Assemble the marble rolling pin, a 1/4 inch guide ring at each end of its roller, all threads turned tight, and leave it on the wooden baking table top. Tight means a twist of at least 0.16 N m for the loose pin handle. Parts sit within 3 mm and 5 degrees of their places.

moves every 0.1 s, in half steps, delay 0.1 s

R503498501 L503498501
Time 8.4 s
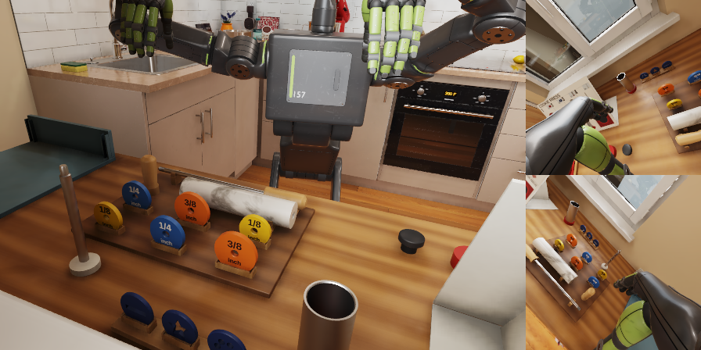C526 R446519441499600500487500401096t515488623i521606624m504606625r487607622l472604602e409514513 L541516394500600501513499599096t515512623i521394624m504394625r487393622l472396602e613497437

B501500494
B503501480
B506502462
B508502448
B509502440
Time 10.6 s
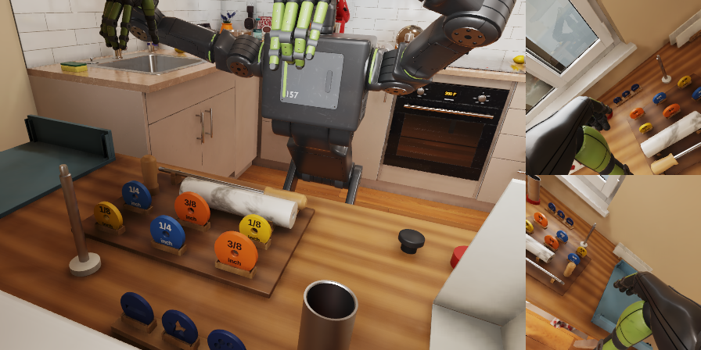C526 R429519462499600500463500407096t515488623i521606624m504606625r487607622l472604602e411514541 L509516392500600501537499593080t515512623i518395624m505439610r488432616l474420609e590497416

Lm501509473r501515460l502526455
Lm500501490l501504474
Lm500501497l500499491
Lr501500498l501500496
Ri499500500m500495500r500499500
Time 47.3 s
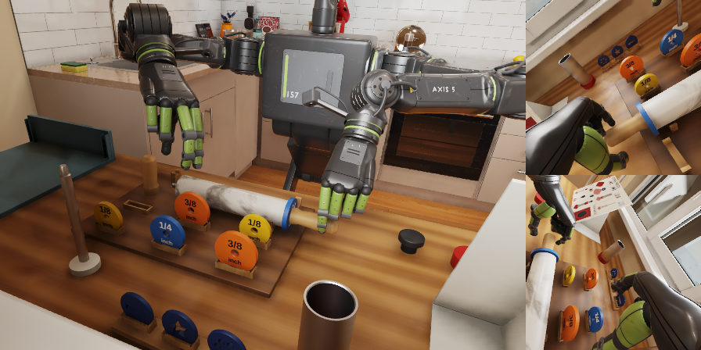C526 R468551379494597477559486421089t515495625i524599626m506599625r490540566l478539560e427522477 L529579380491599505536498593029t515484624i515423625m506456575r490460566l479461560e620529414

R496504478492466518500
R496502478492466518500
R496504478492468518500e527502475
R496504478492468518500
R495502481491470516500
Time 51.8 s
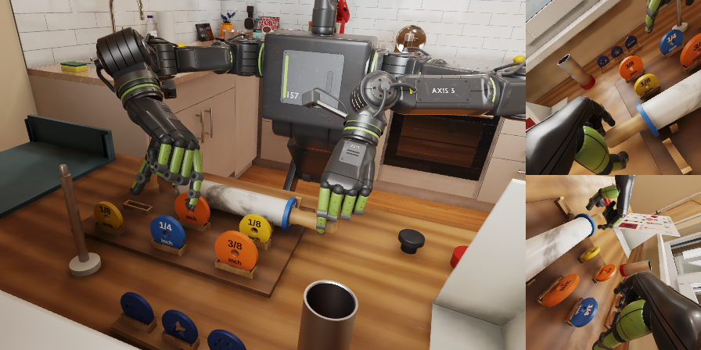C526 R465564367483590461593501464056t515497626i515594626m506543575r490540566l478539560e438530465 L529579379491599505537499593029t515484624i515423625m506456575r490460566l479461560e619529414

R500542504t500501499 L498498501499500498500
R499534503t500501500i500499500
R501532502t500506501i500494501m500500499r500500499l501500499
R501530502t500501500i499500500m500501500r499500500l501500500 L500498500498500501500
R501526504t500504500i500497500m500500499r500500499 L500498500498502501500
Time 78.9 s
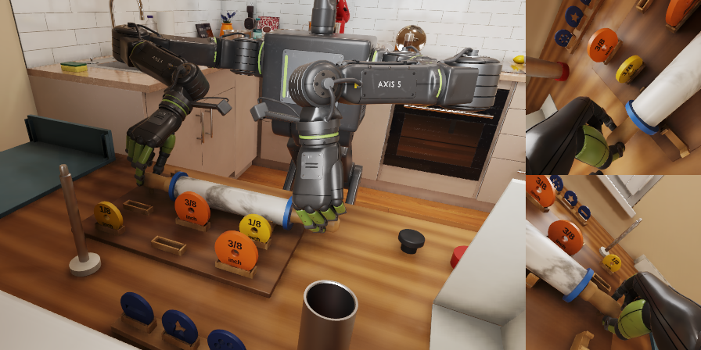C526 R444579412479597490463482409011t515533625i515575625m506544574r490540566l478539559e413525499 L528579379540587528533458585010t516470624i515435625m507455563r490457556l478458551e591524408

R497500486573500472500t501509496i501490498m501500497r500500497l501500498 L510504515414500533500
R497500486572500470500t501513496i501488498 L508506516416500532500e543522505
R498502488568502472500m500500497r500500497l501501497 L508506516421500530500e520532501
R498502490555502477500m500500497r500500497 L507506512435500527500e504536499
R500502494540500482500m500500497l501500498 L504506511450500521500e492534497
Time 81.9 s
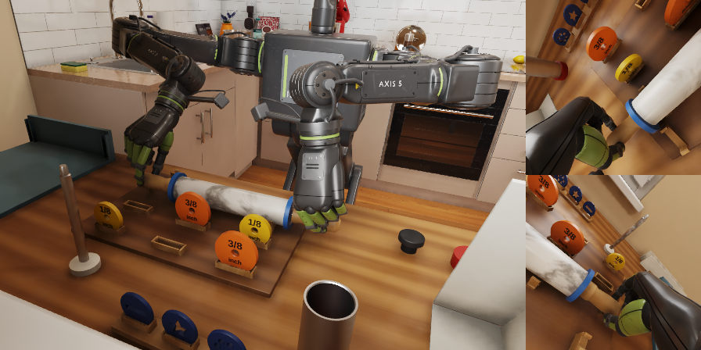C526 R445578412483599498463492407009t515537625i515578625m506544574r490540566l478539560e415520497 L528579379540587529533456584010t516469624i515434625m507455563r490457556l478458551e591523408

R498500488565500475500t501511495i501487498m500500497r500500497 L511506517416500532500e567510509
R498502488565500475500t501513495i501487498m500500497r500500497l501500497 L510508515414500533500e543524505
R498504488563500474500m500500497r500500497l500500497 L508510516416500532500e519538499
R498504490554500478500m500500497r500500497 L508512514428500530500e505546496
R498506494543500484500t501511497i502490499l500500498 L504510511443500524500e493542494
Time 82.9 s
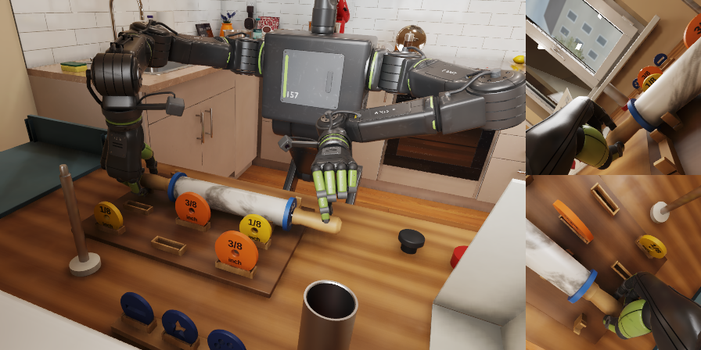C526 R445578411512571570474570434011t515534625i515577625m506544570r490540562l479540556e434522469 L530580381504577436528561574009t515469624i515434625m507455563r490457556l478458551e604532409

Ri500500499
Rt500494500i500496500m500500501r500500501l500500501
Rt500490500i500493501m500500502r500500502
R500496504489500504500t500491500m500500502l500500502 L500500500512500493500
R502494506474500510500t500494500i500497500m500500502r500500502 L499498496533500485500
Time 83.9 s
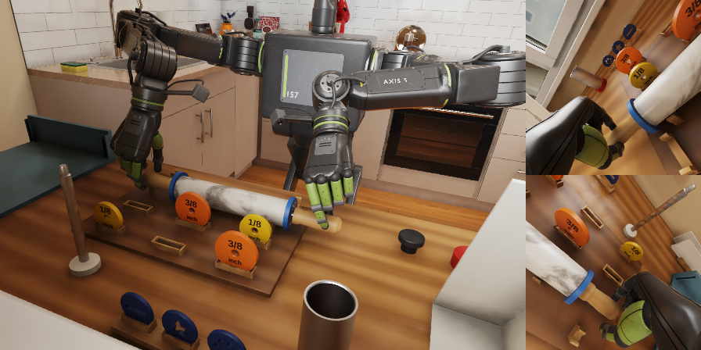C526 R445578412495595530464526410022t515521625i515574626m506544573r491540565l478540559e421517486 L529579380526596489535501594009t515469623i515434625m507455563r490457556l478458551e604523410

R509498512442500522500 L496510489579502472500
R507500512448500520500t500506500m500500501l501499501 L496512491571502473500
R506500511453500518500 L498512494562502477500
R505498507461500515500t500506500l500500501 L499512498550500481500
R504498505478500509500t500505500 L503510501532500488500
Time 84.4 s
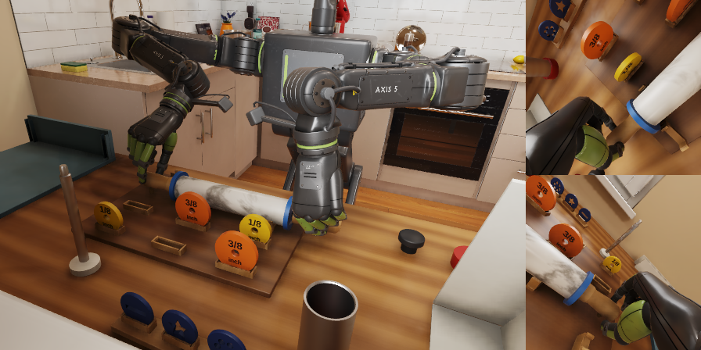C526 R445578412477595481465473410017t515526625i515573626m507544574r491540566l479539559e414521499 L528579379547575547529437572009t515469624i515434625m507455563r490457556l478458551e584525408

Rt500505500 L504506505509500495500
R500496500511500496500t500505500 L505502509482500505500
R499496496528500489500t500505500 L507500512462500512500
R500494494541500484500t499501499i500498499 L509498514447500518500e590478500
R499496492549500482500t500505498i501493499m500500499l500500499 L510500515436500524500
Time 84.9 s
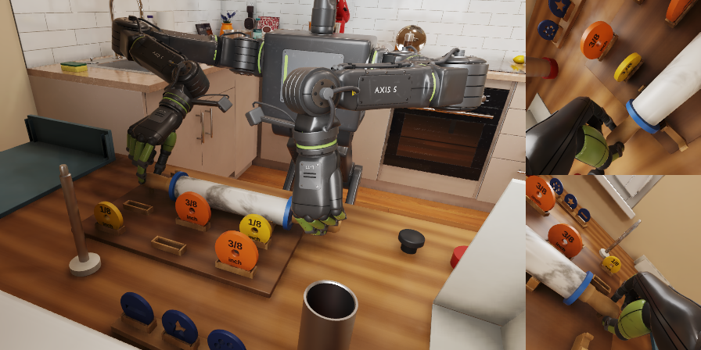C526 R445578412480597488464481409011t515532625i515574626m507544574r491540566l479539560e413522500 L528579379544580540530445577009t515469623i515434625m507455563r490457556l478458551e584525408

R498496490554500479500t501509497i502487498m500500497r500500498l501500497 L510502515429500527500
R498498488562500477500t502513496i502486497r500500497 L511504517419498529500
R498502488565500475500t501513496m500500497l501500497 L511506517414498533500
R498504488565500473500m500500497r500500497 L509510518414500533500
R498504488561500475500m500500497r500500497l500500498 L508510516421500530500e512538498
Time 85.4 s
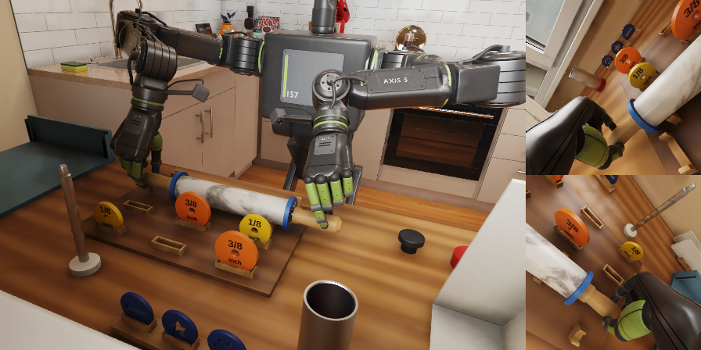C526 R445578412500591541465539415010t516532624i516570625m507544570r491540563l479539556e421517486 L529579380520595475535517592009t515469623i515434625m507455563r490457556l478458551e604523410

R497504493550498481500i501489498m500500497l500500498 L505510513435500527500e496536495
R498504494537498486500m500500497r499500497l500501498 L504508509450500521500
R499502498521500492500 L503506507471500513500
Rm500500497r500501498l500501498
L500502504
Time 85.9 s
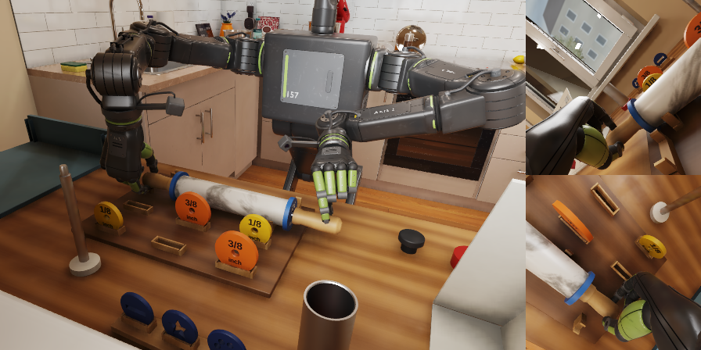C526 R445578411512570570474570434010t515532624i515570625m507544566r490540559l479540553e434522469 L530580381504577436528561575009t515469623i515434625m507455563r490457556l478458551e604531409

hold
Rm500501498r500501499l500501499
hold
R501498502t501509498i501493499 L501500502
R503496503t500502500i500498500m500499501l500499500 L501496504
R506494504496500501500t500498500i500501500r500499501 L503496501506500498500
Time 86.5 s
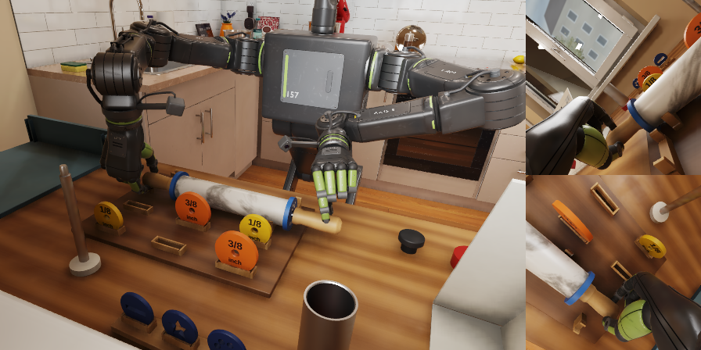C526 R445578411512570570473570434011t515532624i515571625m507545562r491541557l478542552e434522469 L530580381504577436528561574009t515469623i515434625m507455563r490457556l478458551e604531409

R505492507485500506500t500496500i500503500l500499501 L500498496521500492500
R503492507472500511500t500495500i500504500e465474543 L499500492540502482500
R504494509457500516500e454472558 L498500490561502475500
R504496509448500522500t500493500i500501500m500500502r500500502l501500501 L499502485577500471500
R504496509442500522500i500498500m500500506l501499502 L498504484586500467500
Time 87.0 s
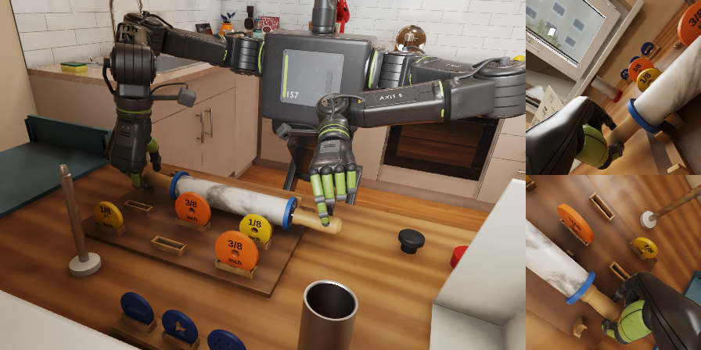C526 R446577411505583555469554422018t515527625i515575625m507544564r491540558l478540553e427517478 L530579380514590459534535587009t515469623i515434625m507455563r490457556l478458551e606526410

R506498511442500522500i500497500m500500506r499501504l501498503 L496508484588500467500
R508498510446500521500m500500506r500500504l500499505 L497510486584500468500
R508500510451500518500t500506500i500495500m500500506r500500506l500500505 L498512490577502471500
R505500509459500516500i500495500r500500504 L499512492565502475500
R505500507466500513500t500506500i500495500e486510525 L500512496550500481500
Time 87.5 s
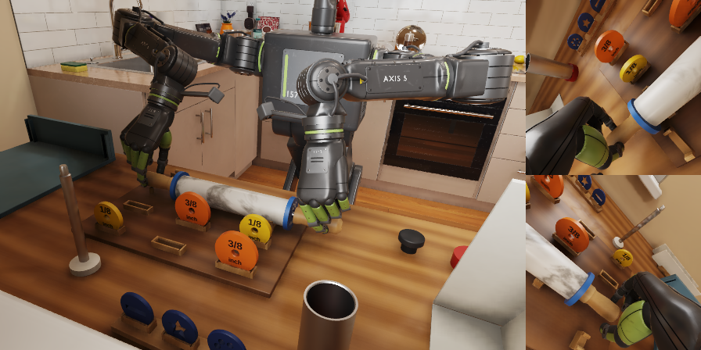C526 R446578412486599507463502407020t515523625i515572625m507543572r490540564l479539558e417517494 L529579379541587529533456584009t515469624i515434625m507455563r490457556l478458551e591522408

R504498505479500508500t500505500i500501500 L503510501530500489500
Rt500505500i500501500
R502498499509500496500t500502499i500496499 L507504508486500503500e523490500
R499498498524500491500t500505498i501490498m500500498r500500499l500500499 L508502510466500511500
R498496494536500486500t501510497i502485497m500500497r500500497l501500497 L509502514447500518500
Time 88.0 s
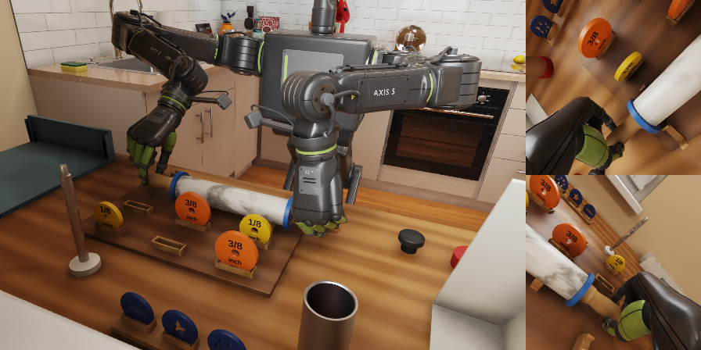C526 R446578412482598493464487408012t515530625i515571626m507544575r490540566l479539560e415518497 L529579378547576546529438573009t515469624i515434625m507455563r490457556l478458551e582524408

R499496492543500484500t501512497i502485497m500500497 L510502515436500524500
R499498492550500481500t501512496i502487497m500500497r500500497l501501497 L513504517425500528500
R498500490556500479500m500500497r500500497 L513506517416498532500
R498502490556500479500m500500497r500500497l500500498 L511508517416498532500e545514506
R499504492552500480500m500500497r500500497l500500498 L508510516420500531500
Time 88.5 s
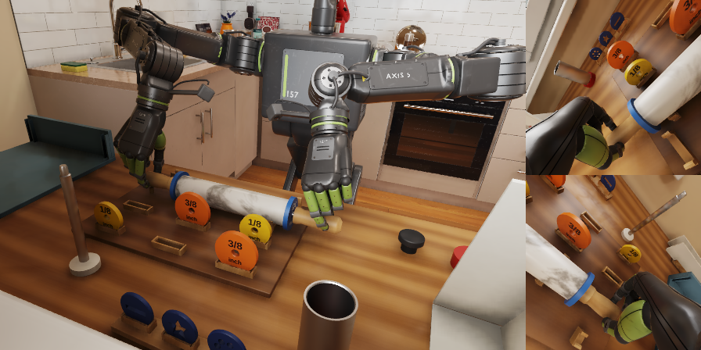C526 R446578411498594534465531412011t516530624i515568625m507544570r490540562l479540556e422516486 L529579380526596491536499593009t515469624i515434625m507455563r490457556l478458551e603521410

R497502493545500483500 L508510514433500526500
R498502494536500486500t500511497i501488497m500500498r500500498l500500498 L506510511446500522500
R501500497521500492500t500505499i500495499m500500499r500500499l500500499 L505508507467500515500
R500498500507500497500t500499500i500501500m500500501r500500501l500500501 L504506505485500506500
R501498502t501498500i501503500
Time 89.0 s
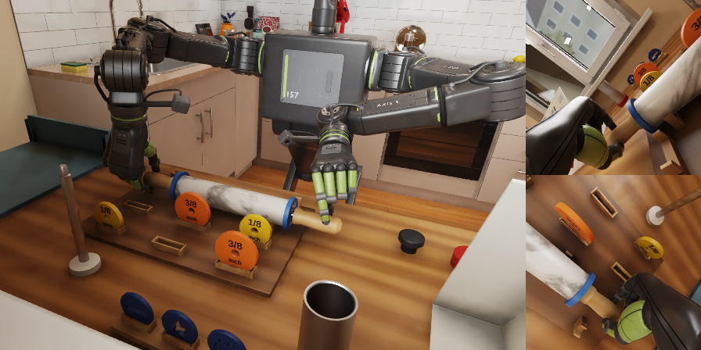C526 R446578411510574566472566430012t515529624i515568625m507544566r491540558l479540553e432520471 L530579381506581442530554579009t515469623i515434625m507455563r490457556l478458551e605528409

Rt501496500i501504500
R501498502t500496500i500504500
Rt500495500i500502500m500500502r500500502l500500501
Rm500500504l501499502
Rt500497500i500499500m499500505r500500502l500499504
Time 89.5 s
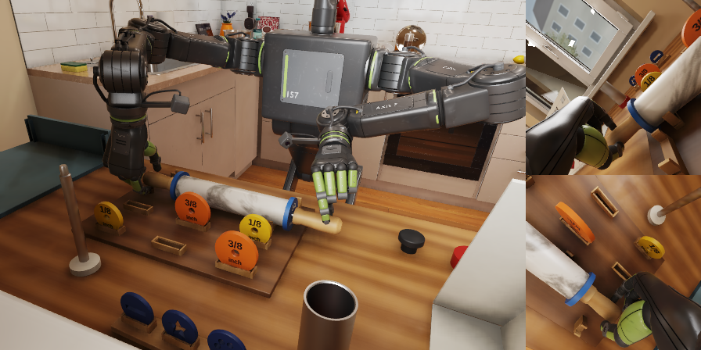C526 R446578411510574566472566431020t516524624i515573625m507544568r491540560l478540554e432520471 L530579381506580440530555578009t515469623i515434625m507455563r490457556l478458551e605529409

R501496502493500503500r500500502e492488512 L501502497513500495500e501486504
R502496506479500508500m500500502r500500502l500500502 L500500496530500489500
R503494507466500513500r500500502l500500502 L499500492550500481500
R504494509455500517500m500500501r500500502 L498502490567500473500
R504494511448500520500 L499504485580500468500e477466500
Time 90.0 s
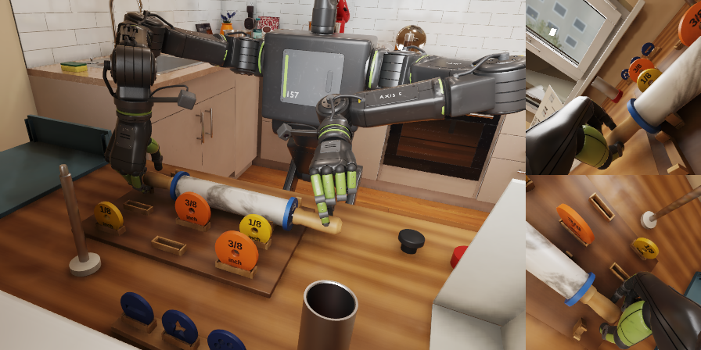C526 R446578411506583555469554422022t515521624i515573625m506544573r491540564l478539559e428517477 L530579380513590458534536587009t515469623i515434625m507455563r490457556l478458551e606524410

R505496513442500522500r499500501 L498506484586500467500
R507496512446500521500 L497510486585500470500
R508498510450500519500r500500501e475500548 L498512488579500472500
R507498508457500516500t500504500i500495500 L499512492567502474500
R505498509464500514500 L500512496554502479500
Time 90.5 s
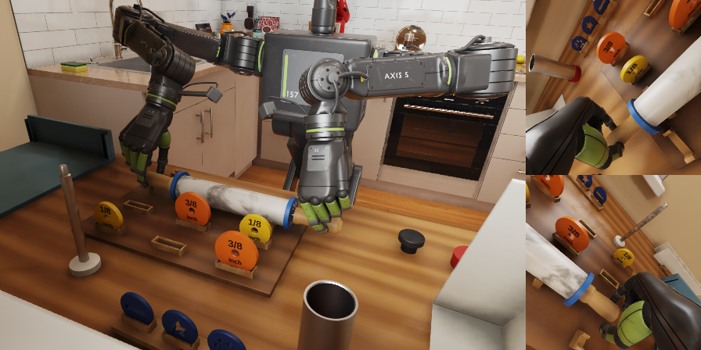C526 R446578412487599509463504407022t515521624i515573625m506544574r490540566l478539560e418515494 L529579379539588527533460585009t515469624i515434625m507455563r490457556l478458551e593520409

R505498507476500509500t499504500i499495500 L502512499537502486500
Rt499503500i499501500 L503508503
R501498502504500499500t500503500 L505506507494500500500
R499496498519500493500t500503500 L508502510473500508500
R500496496530500489500t500504500 L509502512454500515500e571480501
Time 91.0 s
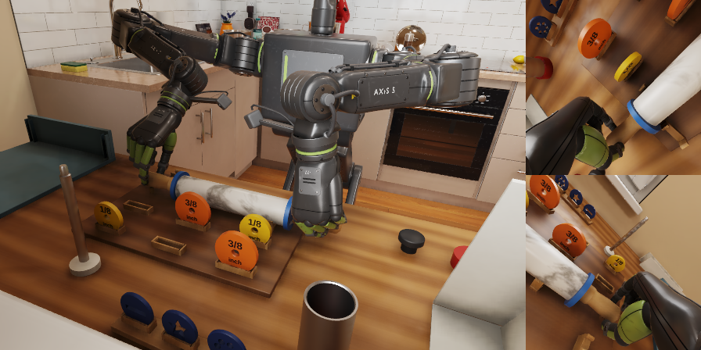C526 R446578412481598492464486408016t515527624i515571626m506544574r490540566l478539560e415517497 L529579378547575547529437572009t515469624i515434625m507455563r490457556l478458551e582523408

R500498494539500485500 L509502514439498521500e581476505
R498498490547500482500t500503500 L510502515431498526500
R498498488554500479500t500499500i501498500 L511506517421500530500t504480493i503519494
R498500488556500479500t500503499i501493499r500500499l501500499 L511508517416500532500
R498502490554500479500t501509498i502488498m500500497r500500497l501500497 L511510517418500531500
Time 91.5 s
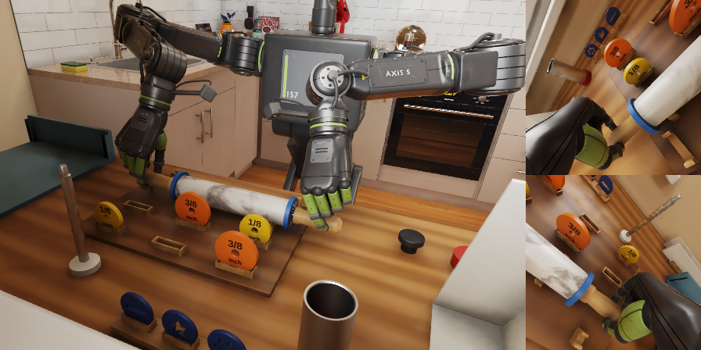C526 R445578411496595530464527411013t515530624i515572626m506544574r490540566l478539560e421514487 L529579380529596498536491593009t515469624i515434625m507455563r490457556l478458551e601518410

R499504492549500482500t501513497i501487497 L508510516426500530500
R500502494539500485500t501513496m500500497r500500497l501500497 L506510511441500525500e493536494
R500502496528500489500t501514496i501488497m500500497r500500497l501501497 L504508509458498518500e485526493
Rt502514496m500500497r500500497 L502506506
Rm500500497r500500497l500500498 L501504504493500503500
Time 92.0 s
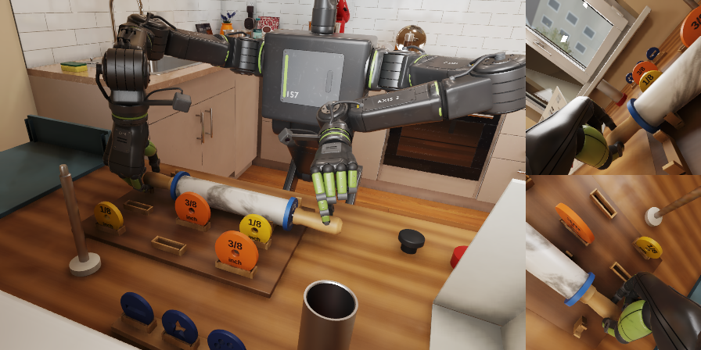C526 R446578411510575566472565430011t515530624i515569625m506544570r490540562l479539556e432519471 L530579381507582443530553579009t515469623i515434625m507455563r490457556l478458551e604525409

R501496502t502513496m500500497r500500497l500500498
R501498502500500500500
Rm500500497r499501498l500501498
hold
hold
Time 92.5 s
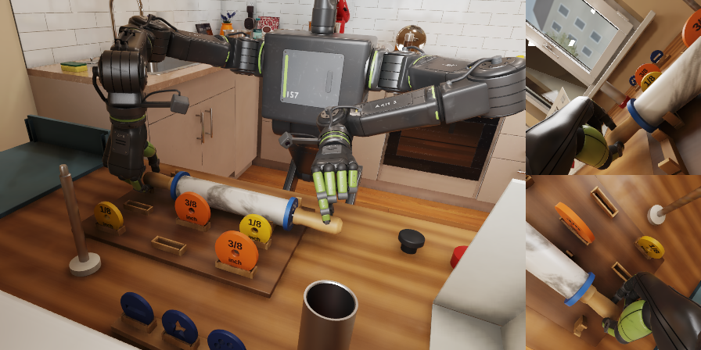C526 R446578411511574567472566431011t515530624i515569625m506544565r490540558l479540552e433519471 L530580381506580440530556578009t515468623i515434625m507455563r490457556l478458551e604526409

Rm500501498r500502499l500501499
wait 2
R501496504t501508498i501493499 L503498501
R503494503498500501500t500501500i500499500m500500501r500499500 L503496501502500499500
R504494505487500505500t500498500i500502500e487480518 L501498497519500493500
R505494507473500513500t500496500i500503500 L500500494537500486500
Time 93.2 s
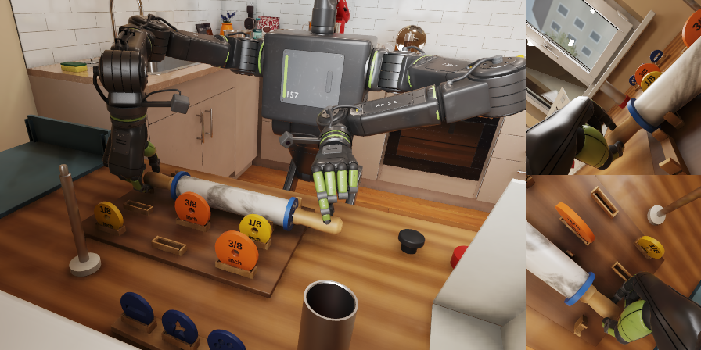C526 R446578411511574566472566430012t515530624i515570626m506545563r490542556l478541551e433519471 L530579381506581441530555578009t515469623i515434625m507455563r490457556l478458551e604526409

R502492512458500518500t500492500i500505500m500499502r500500502l500499501 L498500490555500477500
R502494512448500520500m500499505r500499504l501497503 L497502486572500470500
R502496512442500522500i500501500m500500506l500498505 L496504484582500469500
R504500511440500523500i500498500m500500506r500499506 L496506484586500467500
R506500511442500522500m500500505l500500502 L497510486582500469500
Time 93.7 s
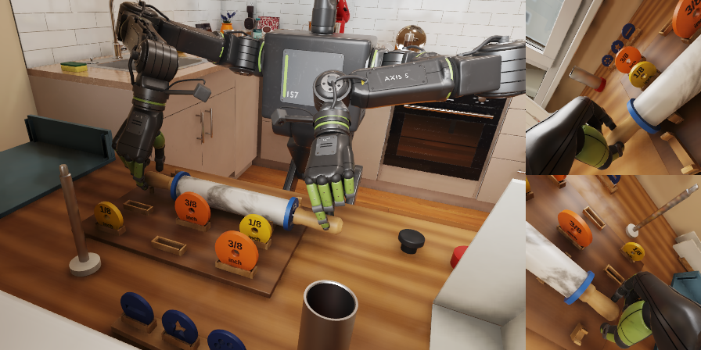C526 R445577412496595532464528411023t514522624i515575626m506544568r490540560l479539554e422512487 L529579379526596490536500593009t515469623i515434625m507455563r490457556l478458551e603518410

R506500511448500520500t500502500i500497500m500500504r500500504l501500504 L498512490575500472500
R505498509455500517500t500505500i500493500m500500503r500501503 L498512494564500476500e412522495
R505500507463500514500 L499512498554500479500e412524499
R504498505474500510500t500504500i500499499 L503510501537500486500e437520503
Rt500504500 L503508503
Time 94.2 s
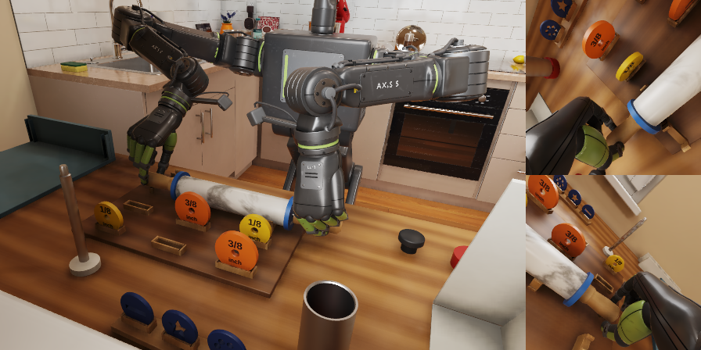C526 R446578412479597487464480409016t515525624i515570626m506543574r490540566l479539559e415516498 L529579378547575547528437572009t515469623i515434625m507455563r490457556l478458551e582522409

R501496502504500499500t500504500 L505506507492500501500
R500498500517500494500t500504500 L506502511469500510500
R500496496528500489500t500504500i500501500 L509500512451500517500
R500496494536500486500t500504500e520476473 L509500514438500522500
R499496492541500484500t501502499i501497500r500500499 L510502515427500528500
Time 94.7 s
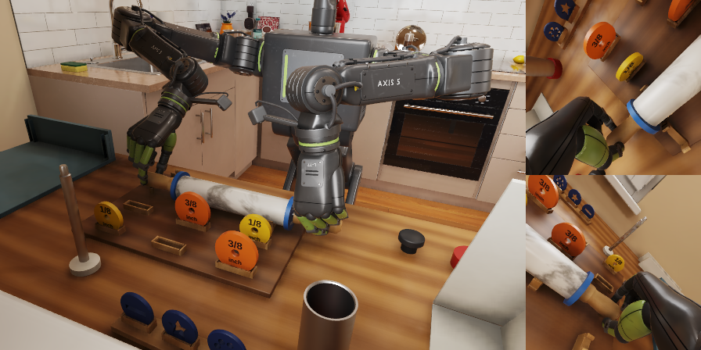C526 R446578412481598493463487408013t515530625i515572625m506544574r490541566l479539559e416515497 L529579379543582537531448580009t515469623i515434625m507455563r490457556l478458551e588520409

R498498490547500482500t501506498i501491499m500500498r500500498l500501498 L511504517418500531500
R498498490550500481500t501510496i502486497m500500497r500500497l501500497 L512508519412498533500
R499502492550500481500t500511496m500500497r500500497l501500497 L509510518414500533500e530520501
R499502492545500483500t500512496m500500497r500500497l501500497 L508510516422500532500e507532495
R500500494536500486500i501489498m500500497r500500497 L505510513437500526500e490540491
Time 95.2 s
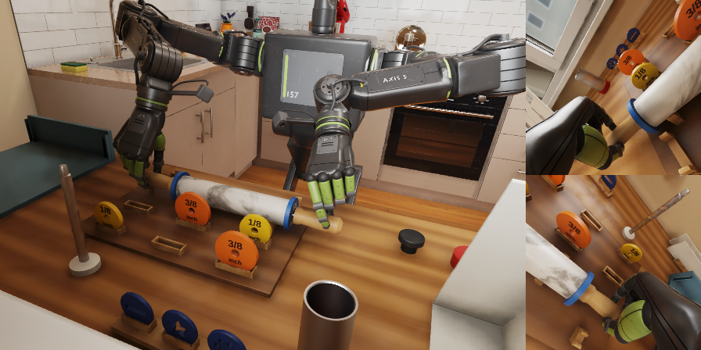C526 R445578411498594535464532412011t515531624i516570625m506544572r490541563l479539557e423512485 L530579380518593468535524590009t515469623i515434625m507455563r490457556l478458551e605519411

R500500496525500488500t500508498i500493499m500500499r500500499l500500499 L504508509454500520500e482536492
Rt500502500i500498500m500500501r500500501l500500501 L502506506474500510500e487524494
R501498502504500499500t501498500i501501500m500500502r500500502
Rt501497500i501503500
hold
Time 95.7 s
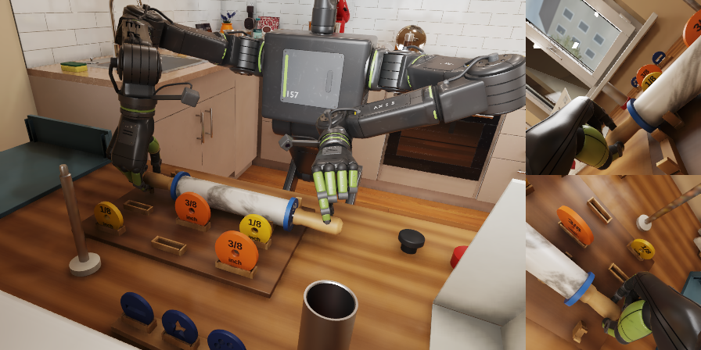C526 R446578411506584553468552421013t515529624i515571625m507544570r491540562l479539556e428514478 L530580381505578438529558576009t515469623i515434625m507455563r490457556l478458551e603525409

Rt500498500i500502500 L501502502
Rt500495500i500499500m500500501r500500501l500500502
Rt500494500m500500502r500500502
R501498502496500501500i500499500m500500502 L500502500506500498500
R501498504487500505500i499501500m500500502r499500502l500500502 L499500498522500491500
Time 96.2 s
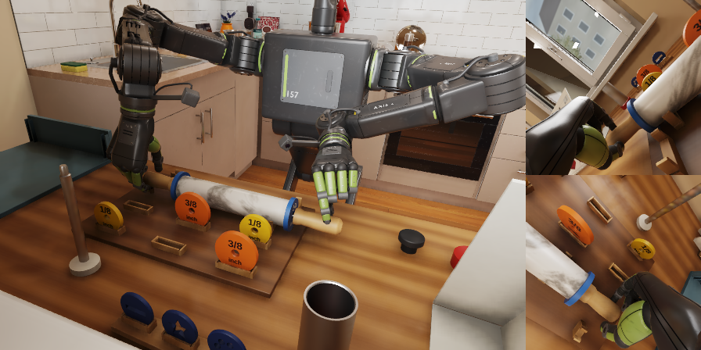C526 R446578411505585553468552421020t515523624i516572625m507544573r491540565l479539558e428514478 L530580381505578438529558576009t515469623i515434625m507455563r490457556l478458551e603525409

R502496506476500509500 L500498494543500484500
R501496508465500515500 L498500490562500477500e510458509
R504494509456500519500 L497500486577500471500e493470505
R504496511451500518500 L496502484586500467500t503482494e473498495
R506498511450500519500 L497508486590500466500
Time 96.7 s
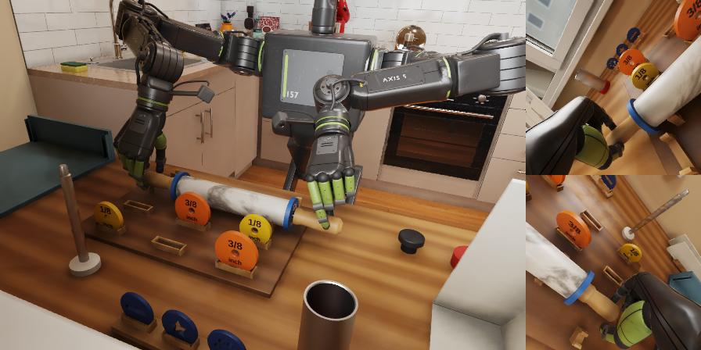C526 R445578411494596526463522410022t515521624i515573625m507544574r490540566l479539559e422512487 L530579379524596483536508593009t515469623i515434625m507455563r490457556l478458551e604518411

R505500509453500518500 L496510489583500471500
R505498509459500516500t500503500i500497500e482510531 L496512491575502473500
R505498509464500514500t500504500i500496500e487510522 L498514494565502475500
R505498507470500511500t500504500i500499500 L501512497554502479500
R502498506481500507500t499503500i500501500 L503510501532500488500
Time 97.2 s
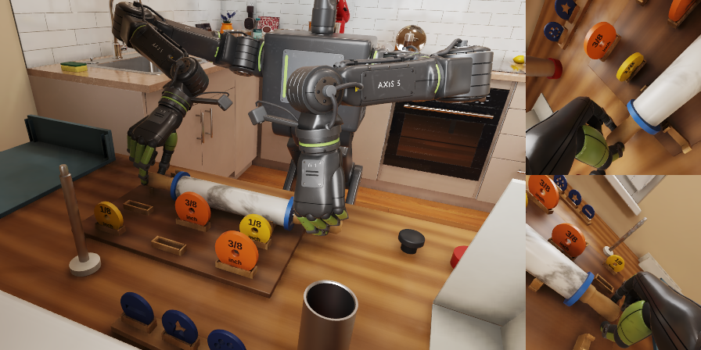C526 R446578412479597487464480409018t515524624i515572625m507544574r490540566l479539559e416513497 L529579378546577545529439574010t515469624i515434625m507455563r490457556l478458551e585521408

Rt499503500
R500496500508500499500t500503500 L505504509486500503500
R501496497521500492500t500503500 L506502511466500511500
R500496496530500489500t500503500 L509500514449500517500
R500498494537500486500t500503500 L510500515436500522500e588476505
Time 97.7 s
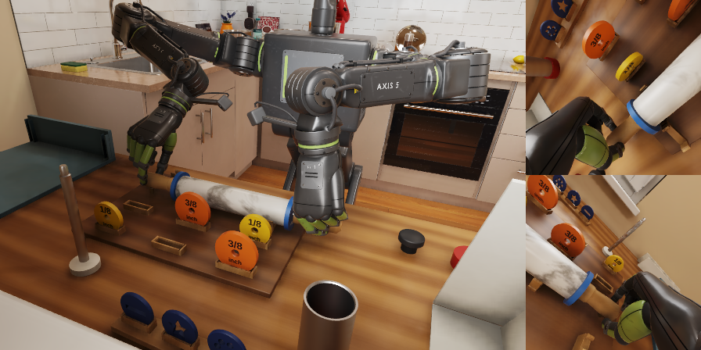C526 R446578412481598492463485408014t515529624i515573625m507544574r490540566l479539559e416514498 L529579378544581539530445578010t515469624i515435625m507455563r490457556l478458551e584522408

R499498492543500484500t500501500i500496500 L510502515425500527500e583480509
R498496490547500482500t501504499i501492499m500500498r500500498l500500498 L511506517416500532500e573492511
R498498490549500482500t501509497i502488497m500500497r500500497 L512508519414500533500
R499500492549500482500t501510497m500500497l501500497 L510510520416500532500
R499502492542500482500t501512497i501489498m500500497r500500497 L506510517424500531500
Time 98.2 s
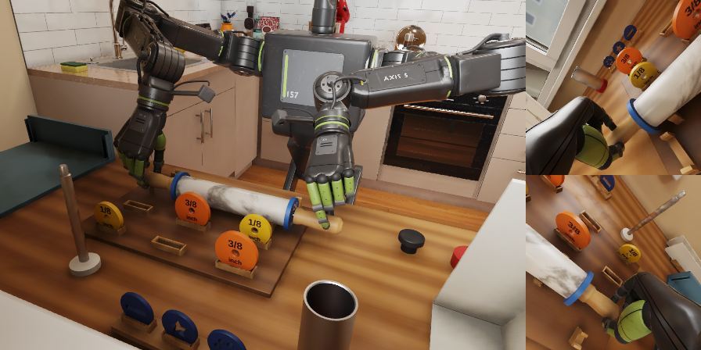C526 R445578411497594533464529411011t516531624i516570625m507544572r490540564l479539558e422510488 L530579380520594473536519591009t515469623i515434625m507455563r490457556l478458551e604518411

R500502494535500485500m500500497r500500497l501501498 L505510513439500525500
R501500497524500491500m500500497r500500497l500500498 L504508509458500518500e486532492
Rm500500497r500500497l500500498
R503498501502500499500 L501504502493500503500
Rm500500497r500501497l500501498 L501502502498500501500
